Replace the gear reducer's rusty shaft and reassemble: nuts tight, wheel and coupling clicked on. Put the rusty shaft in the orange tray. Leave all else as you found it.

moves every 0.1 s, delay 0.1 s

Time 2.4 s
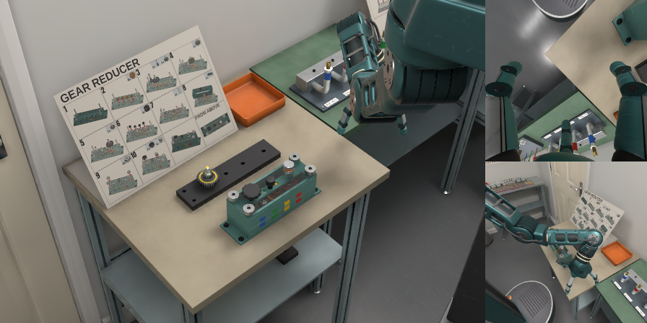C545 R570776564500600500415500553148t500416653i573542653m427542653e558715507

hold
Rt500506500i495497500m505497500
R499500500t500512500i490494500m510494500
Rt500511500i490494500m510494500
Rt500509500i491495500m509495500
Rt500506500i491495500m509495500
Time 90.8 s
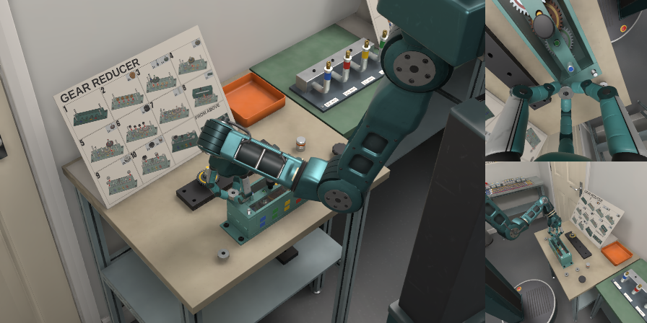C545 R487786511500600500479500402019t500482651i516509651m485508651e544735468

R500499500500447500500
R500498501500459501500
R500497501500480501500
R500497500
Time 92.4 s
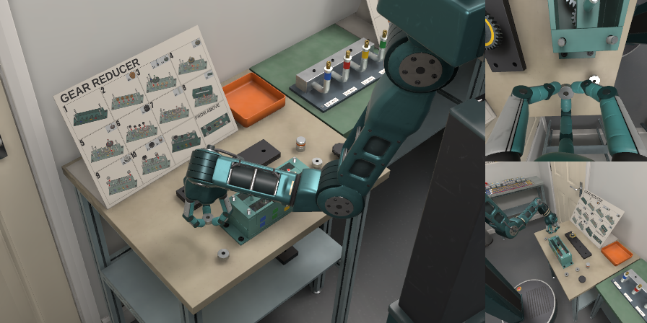C545 R472796497501600500510500401019t500482651i516509651m485508651e538733466

R498527498500509501500
R500522500500508501500
R500514500500506501500
R500509500500504500500t500513494i482490490m517490490
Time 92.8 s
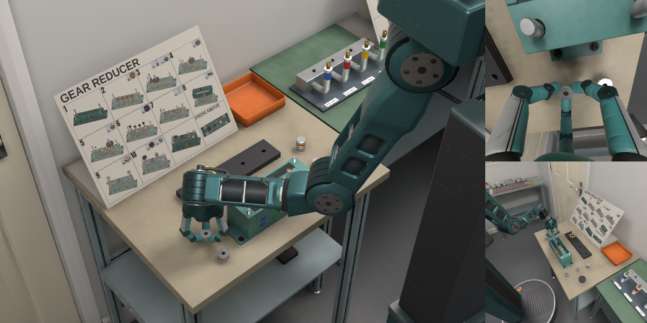C545 R471806497500600500499500400019t500482651i516509651m485508651e534732467

R500504500500502500500t500505498i494496497m506497497
Rt500499500i501500500m499500500
Rt500499500
R500501500t500498500i501501500m499501500
Rt500498500i502501500m499501500
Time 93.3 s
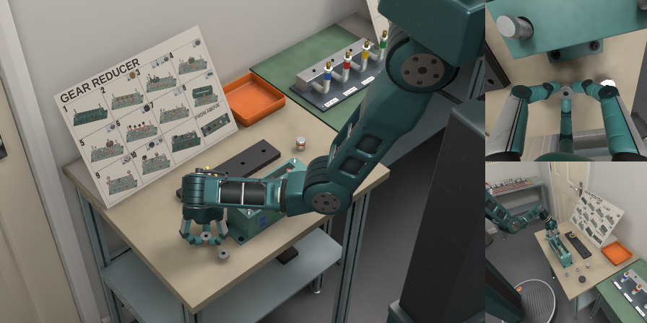C545 R471807497500600500497500400023t500480651i517510651m484509651e533732467

R500500500t500497500i503502500m497502500
hold
Rt500498500i503501500m497502500
Rt500498501i502501501m497502501
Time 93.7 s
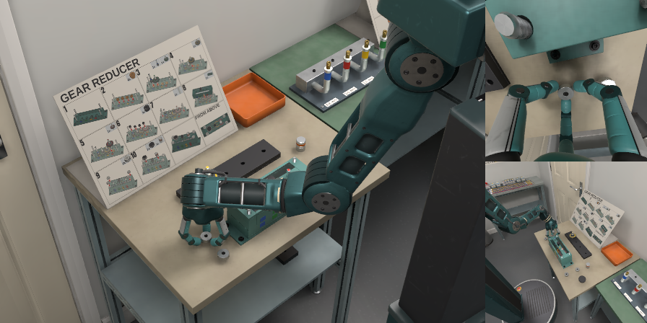C545 R471807497500600500497500400030t500476651i520512651m480511651e533732467

Rt500498501i502501501m497502501
Rt500498501i502501501
hold
Rt500499500
hold
R500499500t500501500i499500500
R500494500500501500500
R500487500500502500500
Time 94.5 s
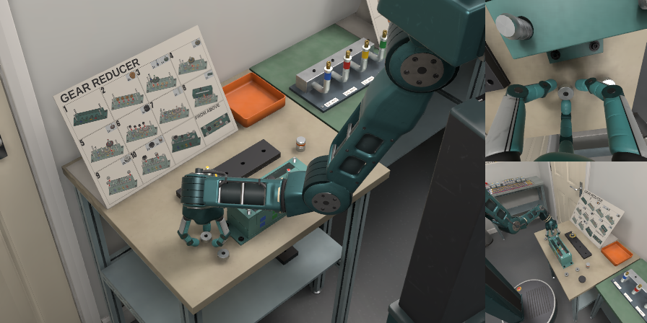C545 R471806497500600500497500400035t500474652i522513652m478513652e534732467

R501476500500504500500
R502466501500506500500
R508462504500507500500
R516462509499507499500
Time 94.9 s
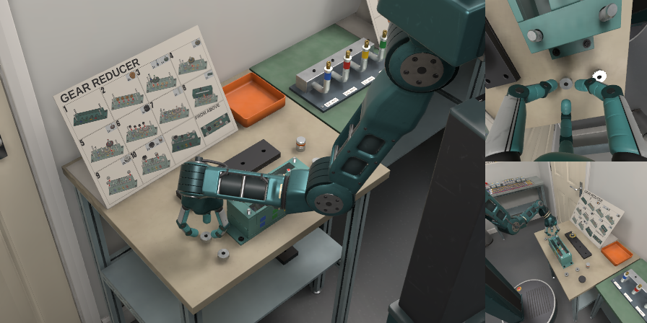C545 R472794497499600500490500401034t500475652i522513652m478513652e536733466

R525463515499507499500
R533466521500508499500
R539476524500508499500
R541487525500508499500
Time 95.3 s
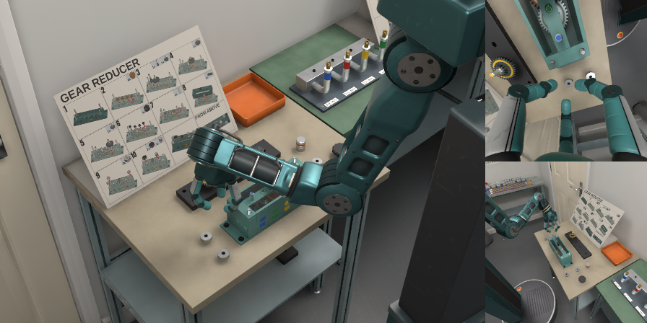C545 R484779505499600500478500402034t500475652i522513652m478513652e543735468

R541495525500508499500
R540499524500507500500
R535503521501507500500
R528507518501508499500
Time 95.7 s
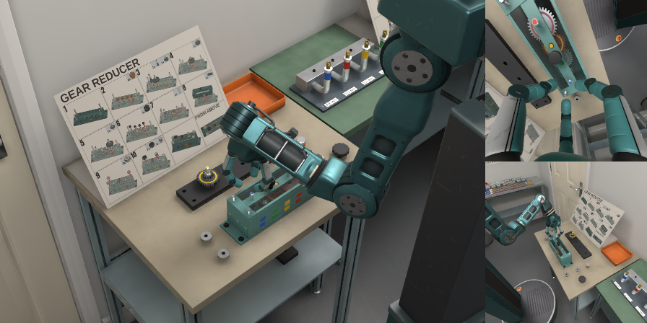C545 R501777515499600499467499405034t500475652i522513652m478513652e552736467

R519513512500507499500
R510517506500506499500t500503500i498499500m502499500
R504514502501505499500t500508500i493496500m507496500
R501509501501503500500t500512500i490494500m510494500
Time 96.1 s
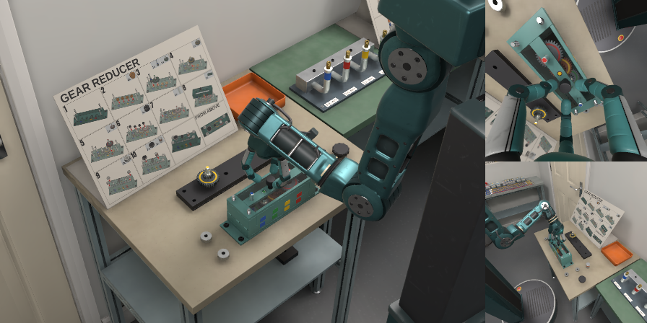C545 R508783520500600499458499409032t500477652i521512652m478512652e554736467

Rt500505500i491495500m510494500
Rt500500499i498499500m504498500
Rt500506497i493496496m505497497
Rt500518492i481489488m517490489
